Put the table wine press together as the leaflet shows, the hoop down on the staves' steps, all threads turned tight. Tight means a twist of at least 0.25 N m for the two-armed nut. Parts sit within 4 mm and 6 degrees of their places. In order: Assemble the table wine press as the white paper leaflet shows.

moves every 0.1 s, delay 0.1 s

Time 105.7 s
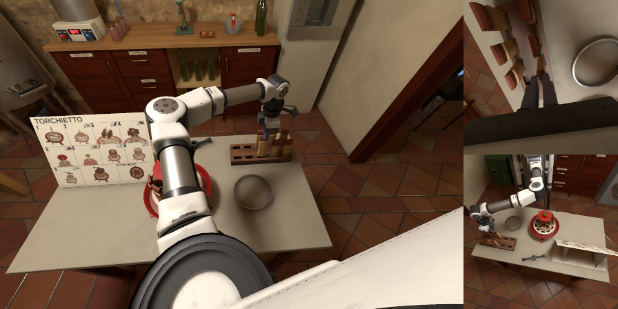C551 R535635385500600500508500400008e461569334

R462473473499479500500e458485477
R453483466499472500500
R448489462499467500500
R447493460500465500500
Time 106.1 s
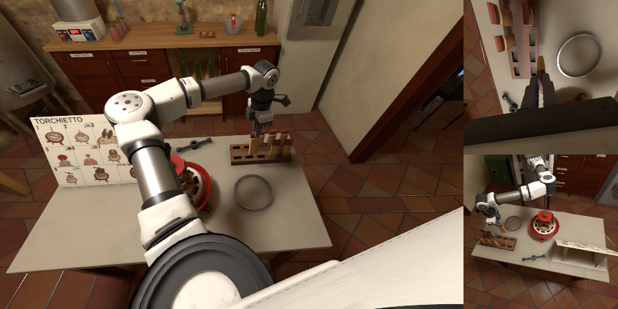C551 R520622375500600500535500406008e445562325

R446494460500464500500
R447495460499464500500
R447496459499465500500
R448497459499467500500
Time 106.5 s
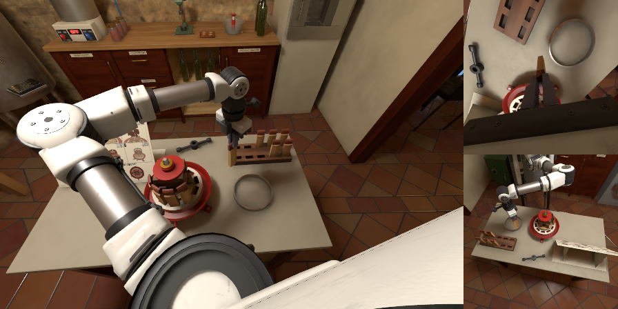C551 R498619358500600501577500436008e424556305

R448498459499471500500
R451500461499480500500e473500438
R456503465500489500500e479505442
R467506474
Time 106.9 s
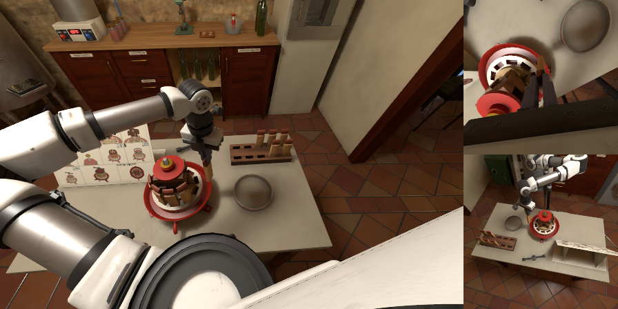C551 R473619340501600501596500473008e408554273

R479507484
R490505493
hold
hold
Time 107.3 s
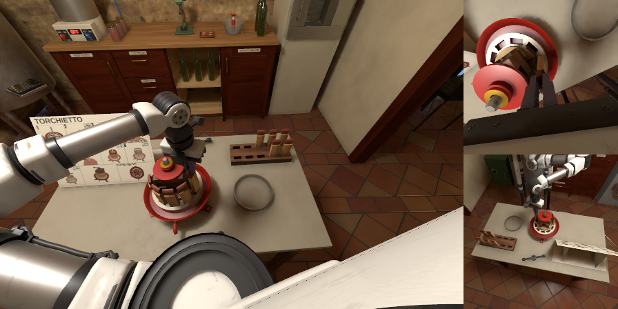C551 R466621334500600501597500475008e406555266

R500500500
R500501500
R499504500499499501500
R498507500499498501500
R498508500
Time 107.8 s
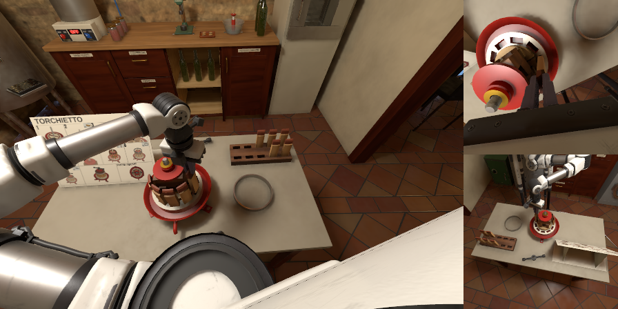C551 R465622334500600500597500475008e406555266

R499509500
R500512500
R500515500
R500513500
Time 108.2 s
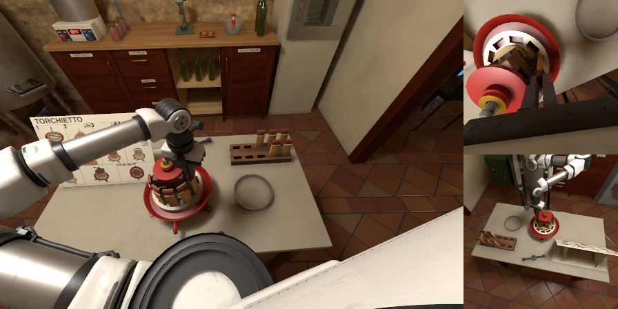C551 R465626334500600500597500477008e406557267

R500509500
hold
R500502500
hold
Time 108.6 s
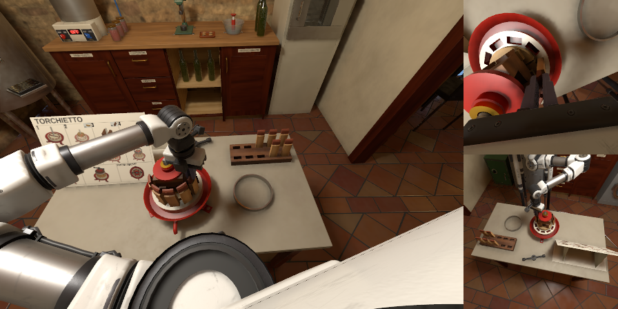C550 R465630334499600500597501477008e405559267

hold
R500502500499500500510
R500502500499500500504
R500502500
R500502500500500500500
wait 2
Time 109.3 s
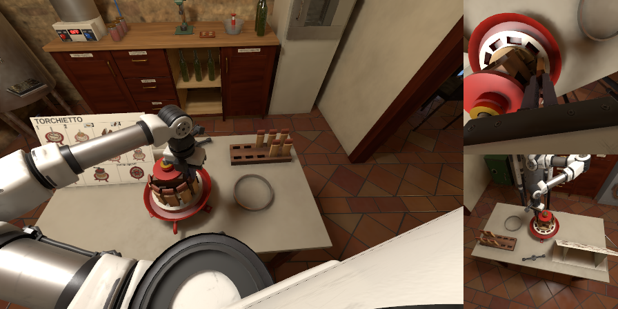C550 R465630334500600500597500477008e406559268

hold
hold
hold
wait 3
R500490500
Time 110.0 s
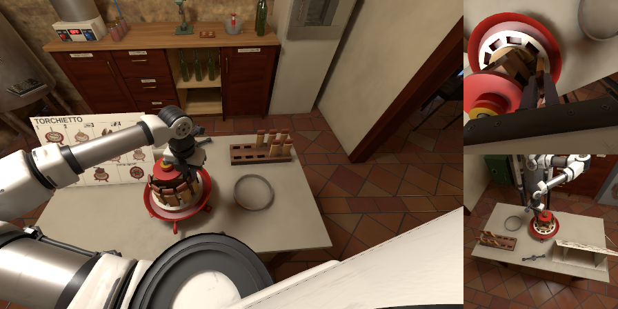C551 R465630334499600499597500477012e406559268

R501479501
R504471504500502500500
R509471510500505500500
R519480521500510500500
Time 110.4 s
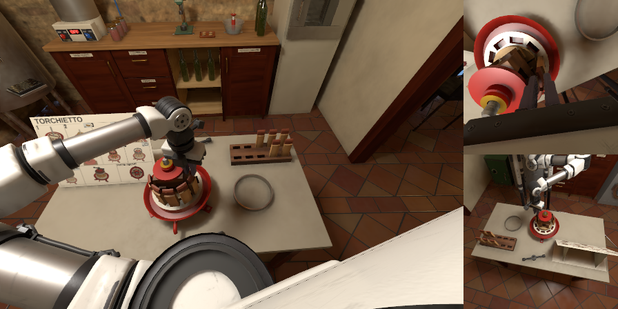C551 R466622335499600500597500476012e406555267

R529491532500516500525
R537499541500522500500
R541503545500526500500
R543506546500529500500
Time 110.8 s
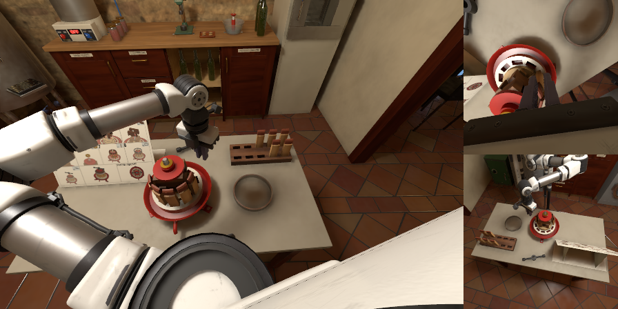C551 R479617349499600500587500450012e415554291

R543507547501530499500
R543508547501531499500
R544509546501531499500
R544510545501531500500
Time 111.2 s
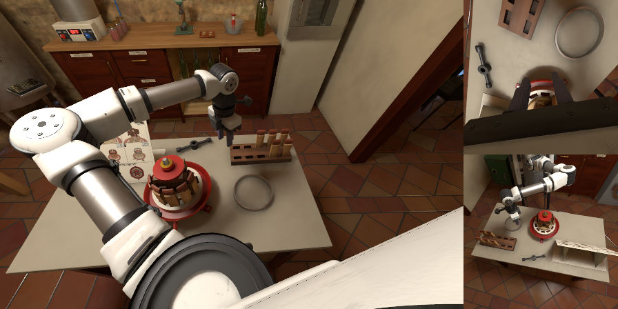C551 R498620369500600500557500418037e431560314

R544510544501529500500
R544512544501527500500
R544513543501524499500
R542515540501516499500
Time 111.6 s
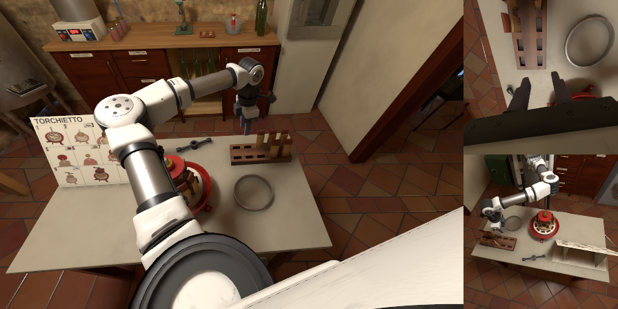C551 R517624388500600500518500402037e452565330

R537517536501508500500
R527516526501503500500
R516514515501501500500
R506508507
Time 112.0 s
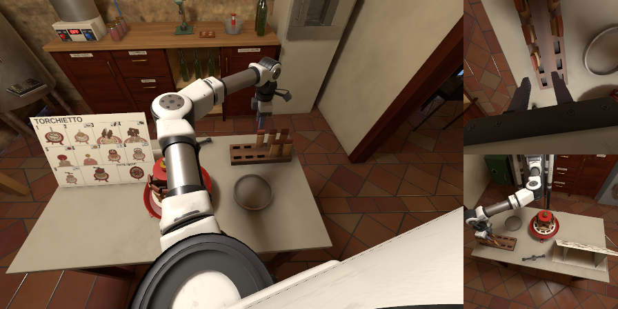C551 R531631400500600500507500400037e468570337

R502503503
hold
hold
R500512500
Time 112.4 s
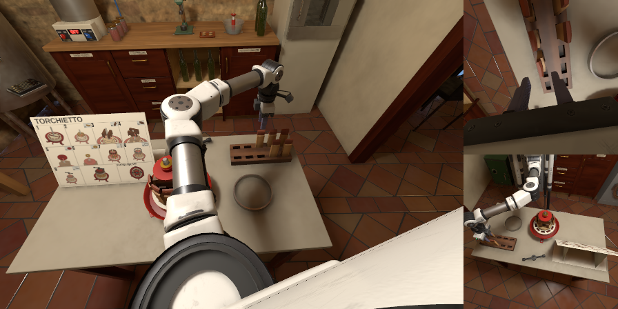C551 R533632402500600500507500400037e469570337

R500523500500500500462
R500527500
R500523501
R500514500
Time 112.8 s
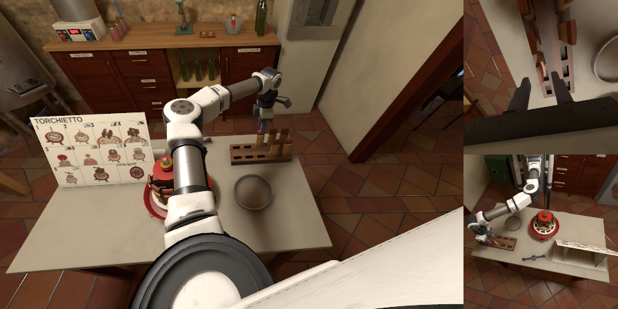C551 R533641402500600500507500400026e470575337

hold
hold
hold
hold
hold
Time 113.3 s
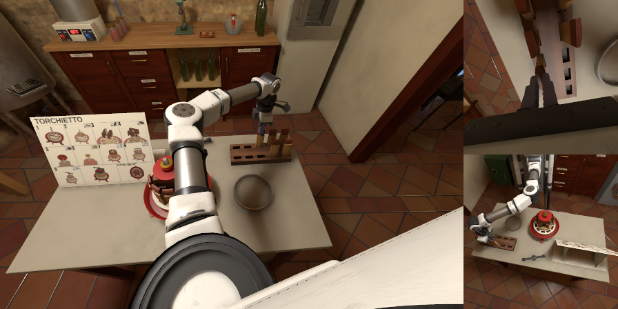C551 R533643402500600500507500400008e469576337

R500490500
R500478500
R497464498500497500500
R493455494499492500500
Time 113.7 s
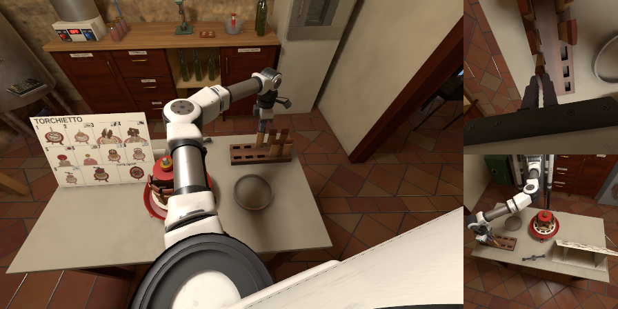C551 R533637401500600501507500400008e469574337

R482456485499482500500
R472462476500472500500
R462473468500464500500
R457482462499460500500
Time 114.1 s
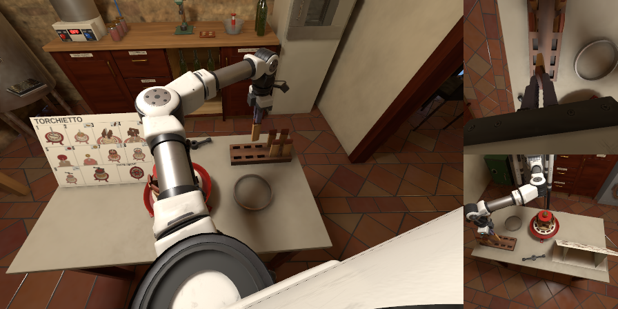C551 R521619392500600501544501410008e455561330

R454490460499457500500e448489467
R453493459499456500500
R453496459499455500500
R453498459500455500500
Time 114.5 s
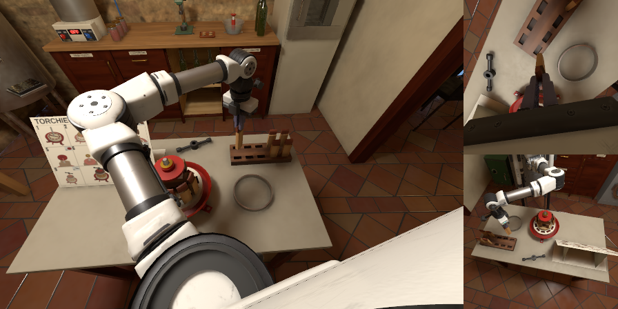C551 R501615375501600500589500455008e433556315

R453500458500456500500
R454501458499458500500
R456503460499462500500
R458505462499468500500
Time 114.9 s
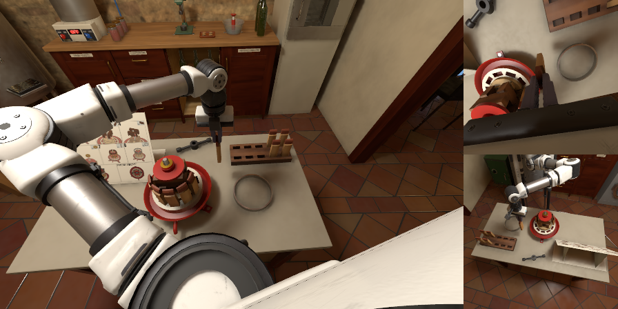C551 R484616360501600501600499508008e421552299

R460507465499477500500
R465508469500486500500
R474510477500494500500
R484511486
